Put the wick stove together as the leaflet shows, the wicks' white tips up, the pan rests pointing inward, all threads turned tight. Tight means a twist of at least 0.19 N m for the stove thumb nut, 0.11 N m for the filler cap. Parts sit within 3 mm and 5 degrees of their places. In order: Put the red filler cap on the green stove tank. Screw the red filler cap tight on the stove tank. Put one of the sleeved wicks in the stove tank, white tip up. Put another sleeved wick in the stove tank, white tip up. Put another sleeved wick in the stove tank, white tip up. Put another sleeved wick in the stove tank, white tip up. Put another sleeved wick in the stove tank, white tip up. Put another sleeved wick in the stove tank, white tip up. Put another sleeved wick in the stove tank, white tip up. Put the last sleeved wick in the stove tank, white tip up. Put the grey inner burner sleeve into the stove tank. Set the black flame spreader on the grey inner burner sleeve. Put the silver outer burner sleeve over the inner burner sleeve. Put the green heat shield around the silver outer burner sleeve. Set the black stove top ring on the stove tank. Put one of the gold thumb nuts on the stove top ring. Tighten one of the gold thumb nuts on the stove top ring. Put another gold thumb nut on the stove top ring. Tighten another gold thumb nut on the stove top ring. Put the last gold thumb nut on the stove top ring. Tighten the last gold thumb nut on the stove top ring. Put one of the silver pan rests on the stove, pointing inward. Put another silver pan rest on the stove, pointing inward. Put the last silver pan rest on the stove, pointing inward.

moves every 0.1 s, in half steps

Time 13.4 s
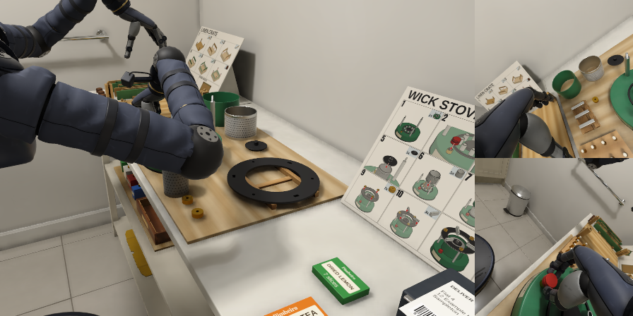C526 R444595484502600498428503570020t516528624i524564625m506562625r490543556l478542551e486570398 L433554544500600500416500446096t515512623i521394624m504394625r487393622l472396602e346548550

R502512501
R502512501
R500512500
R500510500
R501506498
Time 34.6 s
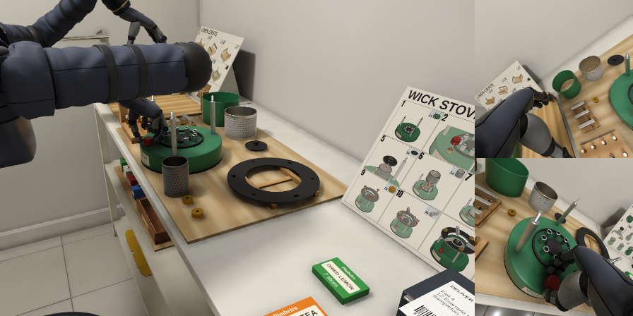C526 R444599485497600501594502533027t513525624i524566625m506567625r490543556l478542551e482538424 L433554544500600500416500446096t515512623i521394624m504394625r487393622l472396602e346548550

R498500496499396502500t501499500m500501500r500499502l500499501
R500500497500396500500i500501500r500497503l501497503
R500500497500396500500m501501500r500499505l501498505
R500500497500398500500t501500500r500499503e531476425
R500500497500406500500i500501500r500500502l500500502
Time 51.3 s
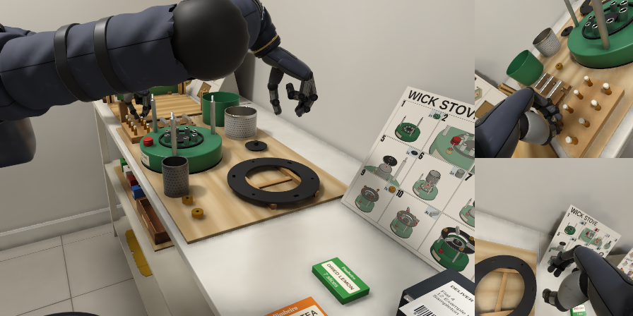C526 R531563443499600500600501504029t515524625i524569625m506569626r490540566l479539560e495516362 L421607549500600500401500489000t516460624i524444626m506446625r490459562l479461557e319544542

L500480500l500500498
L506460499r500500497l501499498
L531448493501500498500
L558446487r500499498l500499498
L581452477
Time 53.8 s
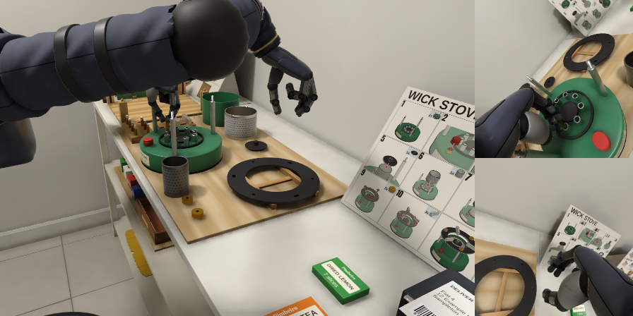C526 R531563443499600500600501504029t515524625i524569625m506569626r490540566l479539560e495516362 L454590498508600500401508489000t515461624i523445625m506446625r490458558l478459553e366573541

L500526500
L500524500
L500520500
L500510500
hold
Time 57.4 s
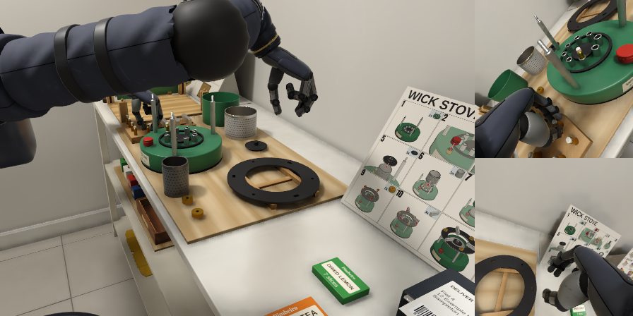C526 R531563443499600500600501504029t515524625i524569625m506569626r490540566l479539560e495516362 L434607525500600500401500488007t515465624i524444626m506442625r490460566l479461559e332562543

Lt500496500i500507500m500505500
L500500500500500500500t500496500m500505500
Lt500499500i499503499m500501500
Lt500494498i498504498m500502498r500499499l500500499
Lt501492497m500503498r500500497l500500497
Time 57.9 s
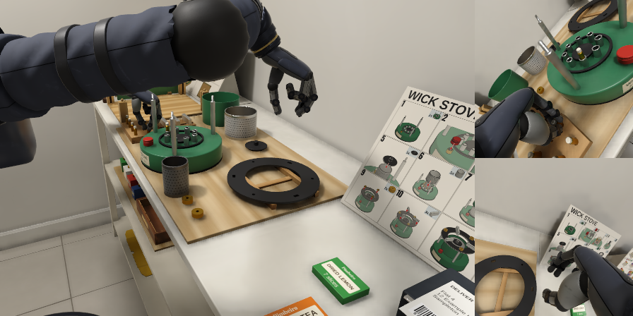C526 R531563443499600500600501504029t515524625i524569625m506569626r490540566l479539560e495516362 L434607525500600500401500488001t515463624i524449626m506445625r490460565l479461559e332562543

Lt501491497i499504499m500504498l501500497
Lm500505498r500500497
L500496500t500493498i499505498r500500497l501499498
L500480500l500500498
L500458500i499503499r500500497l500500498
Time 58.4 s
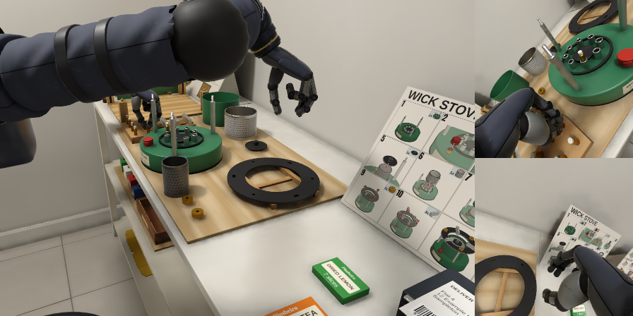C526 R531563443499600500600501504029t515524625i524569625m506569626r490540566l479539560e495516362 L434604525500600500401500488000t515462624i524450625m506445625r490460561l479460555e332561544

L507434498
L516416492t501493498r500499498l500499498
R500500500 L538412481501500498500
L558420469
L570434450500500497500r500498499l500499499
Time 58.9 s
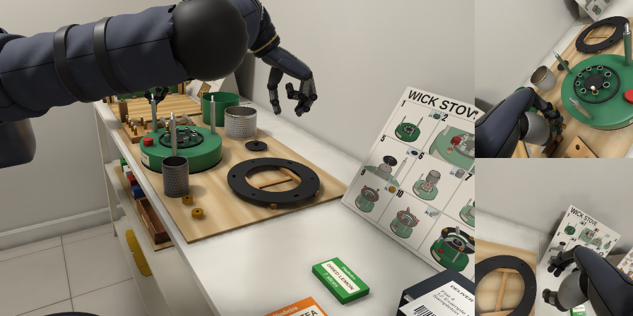C526 R531563443499600500600501504029t515524625i524569625m506569626r490540566l479539560e495516362 L444582520501600500401501488000t515462624i524450626m506445625r490459558l478459553e346562546

L572450434
L558470416500500497500
L541490402501500496500
L519518401501500496500
L505540410501500496500
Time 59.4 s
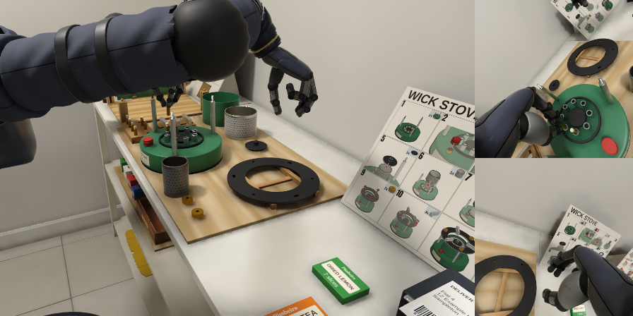C526 R531563443499600500600501504029t515524625i524569625m506569626r490540566l479539560e495516362 L456580496504600500401504488000t515462624i524450626m506445625r490458557l478459552e374568542

L497550439
L496546469
L499528489
hold
L500500500
hold
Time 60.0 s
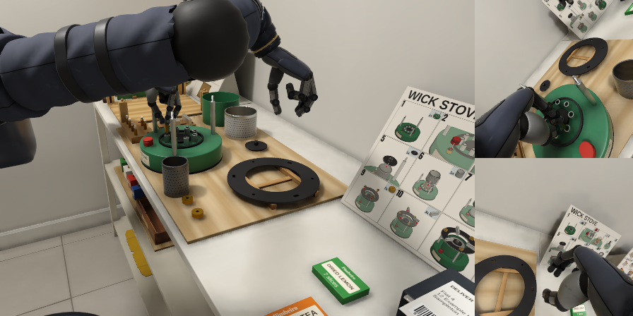C526 R531563443499600500600501504029t515524625i524569625m506569626r490540566l479539560e495516362 L455587490505600501401505488000t515462624i524450626m506445625r490458557l478459552e376574538

hold
L500504500500500503500
L500508500499500507500e506492502
L502510501
L502514501
L498522499i500502499
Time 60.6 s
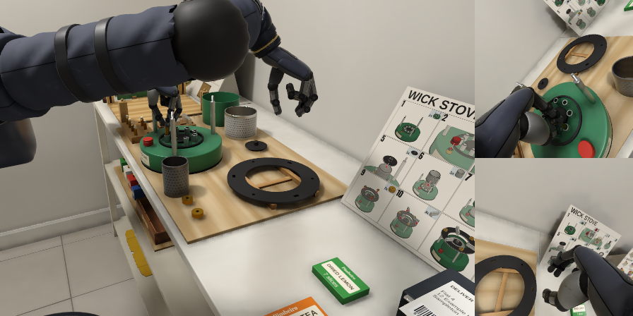C526 R531563443499600500600501504029t515524625i524569625m506569626r490540566l479539560e495516362 L456590490502600500401502488000t515462624i524450626m506445625r490458557l478459552e376574538

L498524499
L500522500
L500518500
L500512500
hold
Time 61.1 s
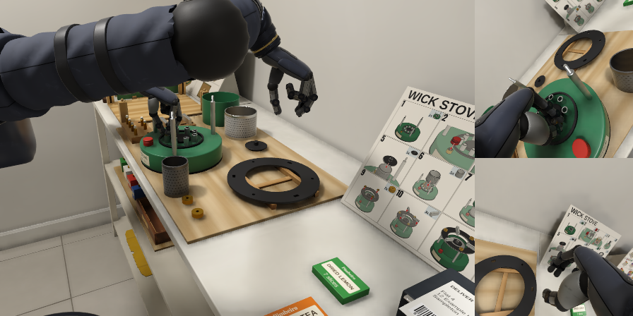C526 R531563443499600500600501504029t515524625i524569625m506569626r490540566l479539560e495516362 L455595490502600500401502488000t516462624i525450625m506445625r490458557l478459552e374576538

hold
L500500500t500497499i500501500m500503499
Lt500501500i500501500m500501500
L500498500t500502500i500499500m500498500
Lt500502500i501494501m500497500
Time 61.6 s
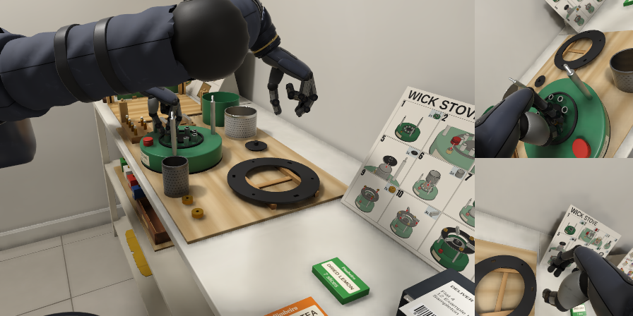C526 R531563443499600500600501504029t515524625i524569625m506569626r490540566l479539560e495516362 L455595490502600500401502488002t516464624i525450626m506445626r490458557l478459552e374576538

L500496500t500503500i501493501m500496500
L500492500t500507500i500489499m500493500r500500502l500500502
L500476500t500505500l501502503
L499458502i499494499r500503504l500501503
L491442508i499497500r500503504
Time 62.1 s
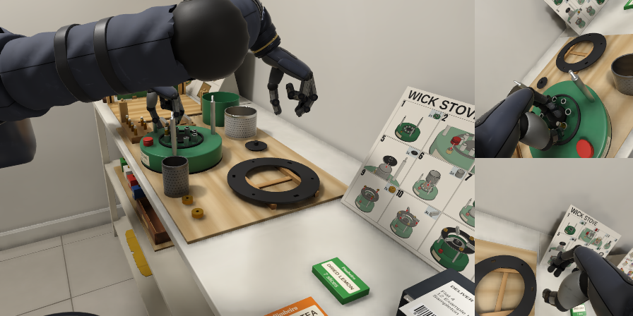C526 R531563443499600500600501504029t515524625i524569625m506569626r490540566l479539560e495516362 L455590490502600500401502488018t516470624i525438625m507437626r490459560l478460555e376574538

L482430519r500502504l501502503
L465426538t499500500l501502503
L447432555r500500502l501500504
L435448566500500503500r500499501l500500501
L430466572r500499501l500499501
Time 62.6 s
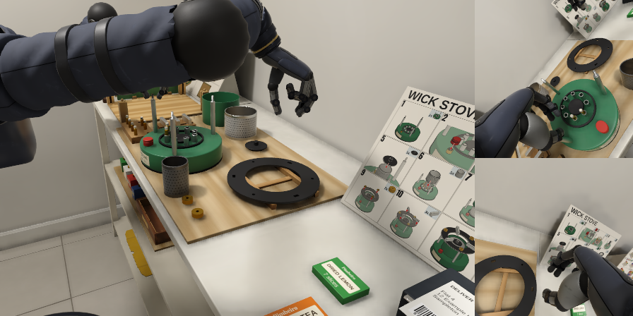C526 R531563443499600500600501504029t515524625i524569625m506569626r490540566l479539560e495516362 L444572501502600500401502488019t515470624i524436625m507436626r490461565l479461559e366563545

L430494572r500499501
L433524569499502502500l500500501
L443556560
L457580545500500503500
L472596529
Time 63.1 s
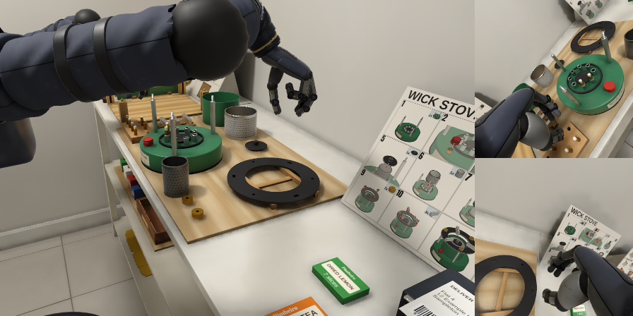C526 R531563444499600500600501504029t515524625i524569625m506569626r490540566l479539560e495516362 L427581518500600500401500489019t515470624i524436625m507436626r490460566l479461560e332555545

L485600519
L493592509
L495576503
L497556500
L500540500
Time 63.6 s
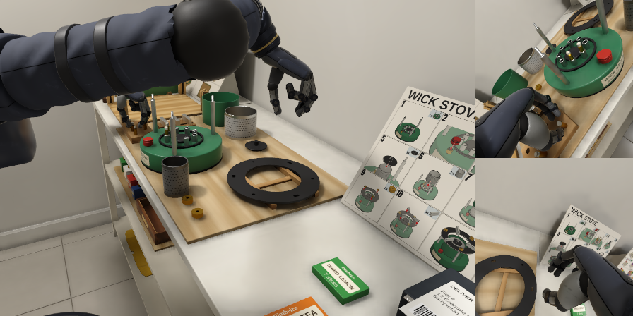C526 R531563443499600500600501504029t515524625i524569625m506569626r490540566l479539560e495516362 L425604521500600500401500489019t515470624i524436625m507436626r490460566l479461560e324556542

L501522498
hold
hold
hold
Lt500495500i500504500m500506499
hold
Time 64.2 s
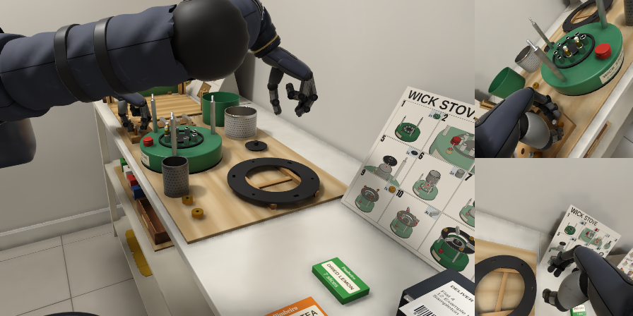C526 R531563443499600500600501504029t515524625i524569625m506569626r490540566l479539560e495516362 L425607521500600500401500488014t515468624i524438625m507440625r490460566l479461560e324557542

L498498499t500495500i500504500m500505500
Lt500496500i500504500m500504500
Lt500496500i500504500m500505500
Lt500496500i500505500m500505500
Lt500499500i500505500m500505500
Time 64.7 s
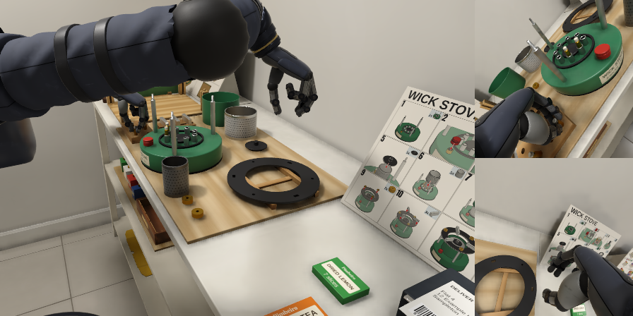C526 R531563443499600500600501504029t515524625i524569625m506569626r490540566l479539560e495516362 L425606521500600500401500488003t515463625i525444626m507446626r490460566l479461560e324557542

Lt500497499i499501500m500501500
Lt501492497i498502498m499501498r500500498l500499498
Lt501491497r500500497l501500497
Lt501492498i499505499m500503499l501500497
Lr500500497l501500497
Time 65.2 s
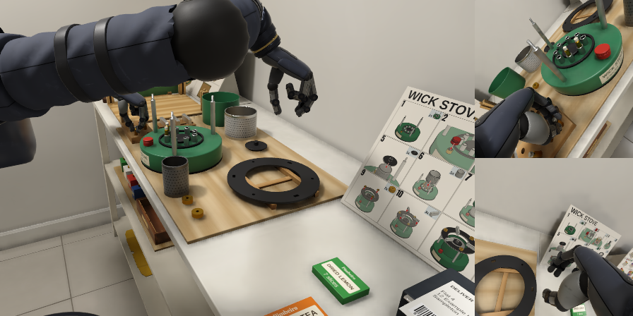C526 R531563443499600500600501504029t515524625i524569625m506569626r490540566l479539560e495516362 L425606521500600500401500488000t515460624i524443626m506447625r490460563l479461557e324557542

Lt500496499r500500497
L500496500i499505498m500501500l500499498
L500480500r499499498
L506462499
L529448505
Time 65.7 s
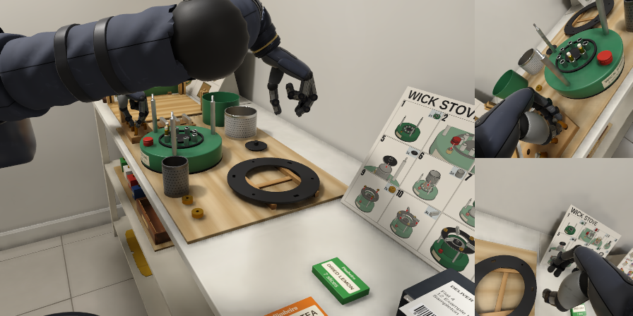C526 R531563443499600500600501504029t515524625i524569625m506569626r490540566l479539560e495516362 L426601521500600500401500488000t514461624i524444626m506448625r490459559l479460554e324556543

L555440510500500497500e560532511
L578436505t501494498m500501499r500499500e594540513
L589438494500500497500l500500499e615544509
L591442472501500496500
L585450450r500499499
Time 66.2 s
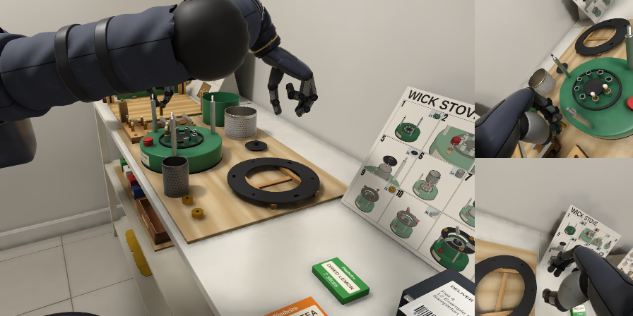C526 R531563444499600500600501504029t515524625i524569625m506569626r490540566l479539560e495516362 L448584518503600500401503488000t515461624i524444626m506448625r490458559l478460554e350566545

L573472430501500496500i499505498m500502499
L558496423
L534522443t501494498r500500499l500499499
L513536470
L501526488500500497500
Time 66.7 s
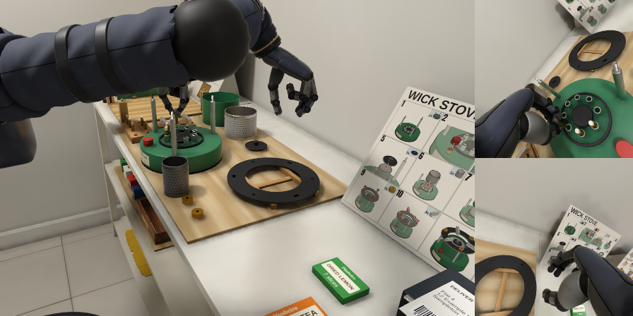C526 R531563443499600500600501504029t515524625i524569625m506569626r490540566l479539560e495516362 L459587504504600500401504489000t515461624i524444625m506448625r490458558l478459552e371573540

L500508497t502493498
Li498505498
hold
hold
L497504500496500499500
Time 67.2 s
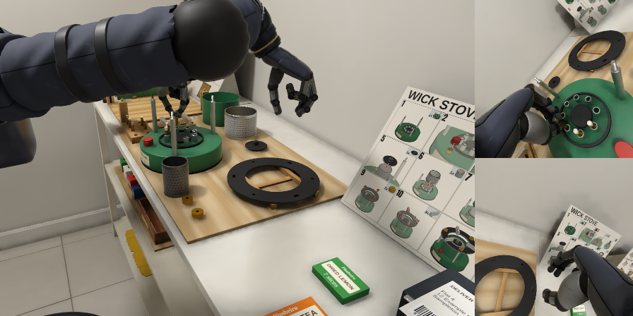C526 R531563443499600500600501504029t515524625i524569625m506569626r490540566l479539560e495516362 L460587504505600500401505489000t515461624i524443625m506448625r490458558l478459552e370573540

L496508502492498497500
L498512503
L499514502498500499500
L500520500
L500524500
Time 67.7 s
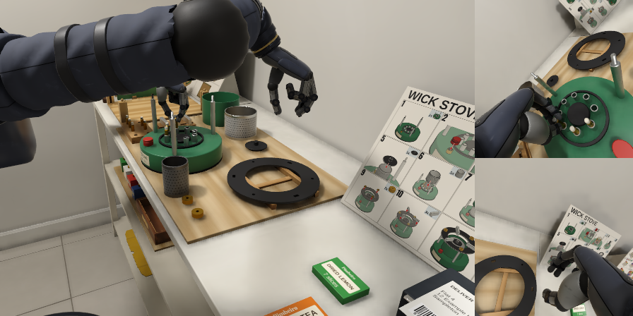C526 R531563443499600500600501504029t515524625i524569625m506569626r490540566l479539560e495516362 L459592504507600497401506488000t515461624i524443625m506448625r490458558l478459552e367575540

L500524500
L499520502
hold
L500502500
hold
Lt500494498m500501500
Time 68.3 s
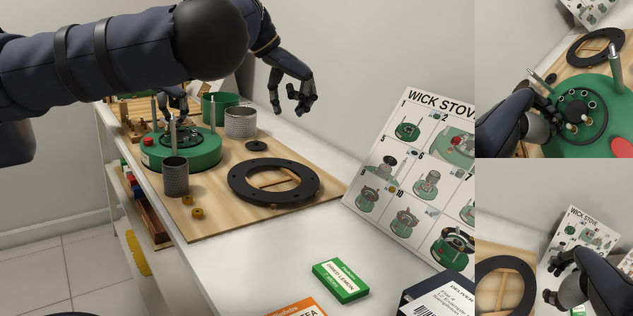C526 R531563443499600500600501504029t515524625i524569625m506569626r490540566l479539560e495516362 L459595504507600497401506488000t515461624i524444625m506448625r490458558l478459552e365577539

Lt500495499i499504499
Lt500498500i500501500m500501500
L500500500t500501500i500499500m500499500
Lt500502500i500498500m500498500
L501498498t500503500i500497500m500496500
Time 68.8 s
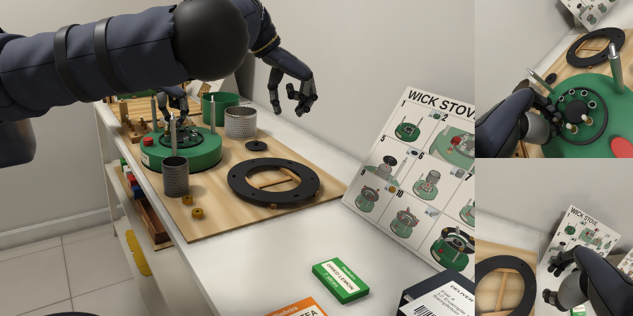C526 R531563443499600500600501504029t515524625i524569625m506569626r490540566l479539560e495516362 L459595504507600497401506488004t514463624i524441626m506447625r490458558l478459552e365577539

L501496498t500504500i500496500m500495500
L500490500t501506500i500495500m500491500r500500502l501502502
L499476502i500497500r500500504l500501504
L498460506500498500500r500501504
L496456528500488503500r500500503l500500503
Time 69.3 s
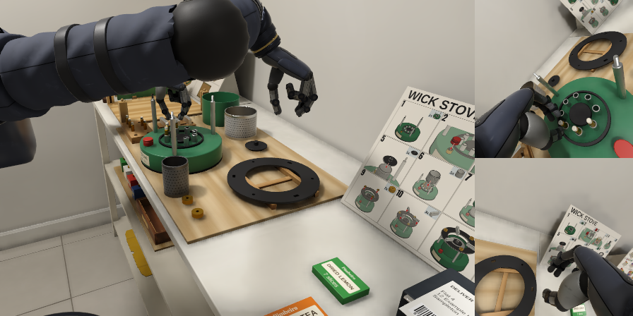C526 R531563443499600500600501504029t515524625i524569625m506569626r490540566l479539560e495516362 L459588505507600497401506486017t515469624i524437626m506437625r490459562l478460556e367575540

L490460555500476503500t500501500r500500502
L475480580500462503500r500500502l501500502
L458502592502450504500r500500502
L439522584501446506500
L426534569501448506500r500501501l500501501
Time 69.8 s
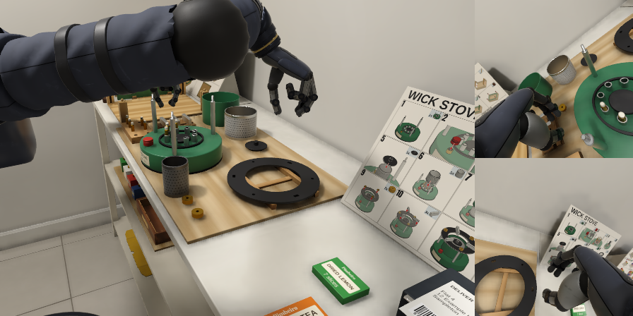C526 R531563444499600500600501504029t515524625i524569625m506569626r490540566l479539560e495516362 L448588527503600499415502447018t515470624i524437626m506437625r490458565l479460559e358571543

L418544550501450506500e424488504
L416552533501456506500r500501501
L432558518501468506500
L455558508500480503500
L479552504
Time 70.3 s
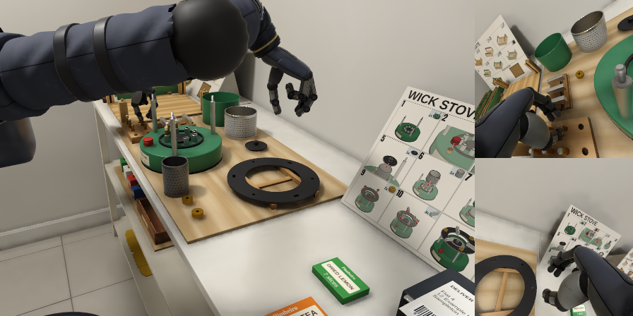C526 R531563443499600500600501504029t515524625i524569625m506569626r490540566l479539560e495516362 L430603533500600500435500424018t515470624i524437626m506437625r490460566l478461559e339569542

L494540501
L500522500
hold
hold
hold
L500500497500498500500t500495500i500506500m500504501
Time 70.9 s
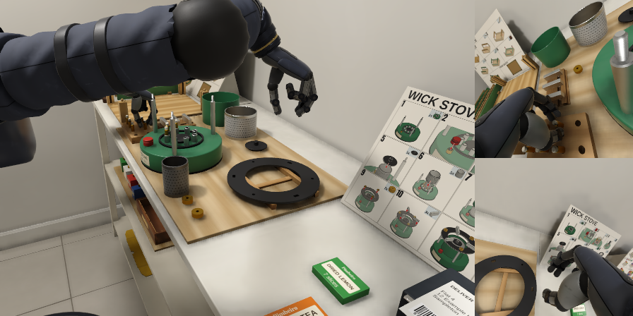C526 R531563443499600500600501504029t515524625i524569625m506569626r490540566l479539560e495516362 L430607534500600500435500424018t515470624i524437626m506437625r490460566l478461559e338570541

hold
L500500497t500495500i500507499m500505500
Lt500495500i500507500m500506500
Lt500496500i500506500m500506500
Lt500495500i500505500m500506500
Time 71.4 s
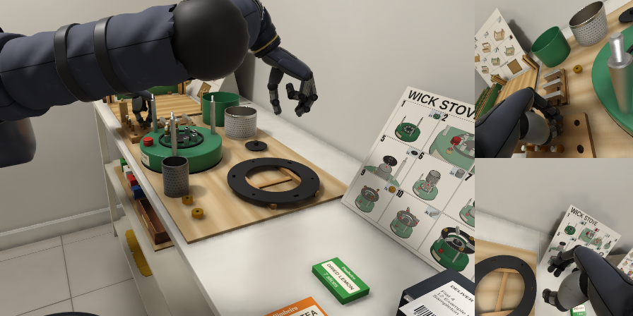C526 R531563443499600500600501504029t515524625i524569625m506569626r490540566l479539560e495516362 L430607533500600500436500423003t515464625i524447626m507445626r490460566l478461559e338570541

Lt500496499i499502499m500502499
Lt500492497i499503498m499503497r500500497l501499498
hold
Lt500490497i499505499m500506498r500500497l501500497
Lr500500497l500500498
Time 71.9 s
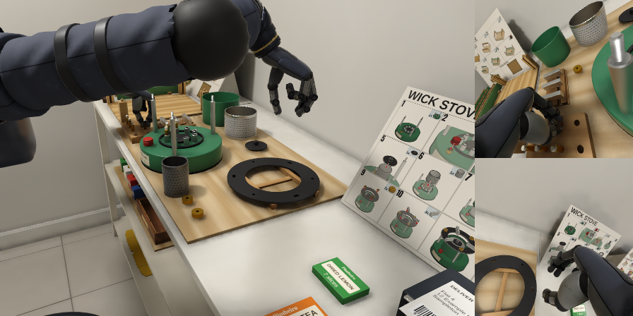C526 R531563443499600500600501504029t515524625i524569625m506569626r490540566l479539560e495516362 L430607533500600500436500423000t515461624i524448626m506445626r490460563l479461557e338570541

L500496500
L500482500r500500497l500500498
L503468500
L518460499m499507497r500499498l501499498
L539460495
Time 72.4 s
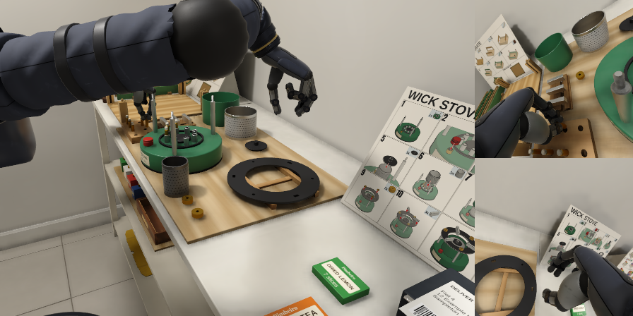C526 R531563443499600500600501504029t515524625i524569625m506569626r490540566l479539560e495516362 L432600533500600500436500423000t515462625i524449626m506445626r490459559l479460554e341570542

L564462489
L582464480503500500500r499499499l500499499
L587468467504500498500
L584470454502500497500
L576472442502500497500e604502477
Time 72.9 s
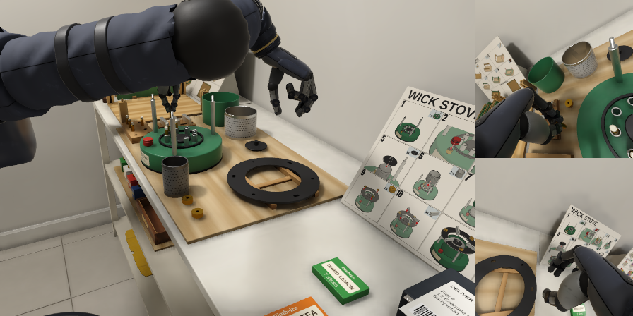C526 R531563443499600500600501504029t515524625i524569625m506569626r490540566l479539560e495516362 L455590525501600502436502423000t515461624i524449626m506445626r490458558l479458553e369576539

L566476432
L555482424502500497500
L545488421
L529496434501500498500
L516500454501500498500
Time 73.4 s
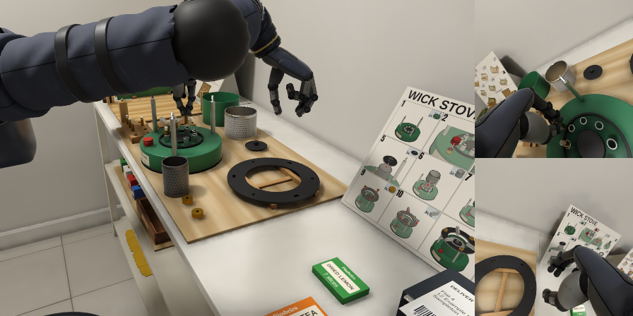C526 R532563443499600500600501504029t515524625i524569625m506569626r490540566l479539560e495516362 L467587506503600504436505423000t515461624i524449626m506445626r490458558l479458553e392576530

L507504478
L501502496
hold
hold
L498504499502502501500
